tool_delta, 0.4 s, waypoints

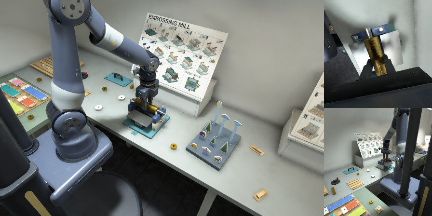R -36 609 700, -1 100 1, 53 0 85, 34. Base. Camera 702, 3 66 75, 100 -5 0

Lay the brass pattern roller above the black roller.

R500500510500500500490 B500500500
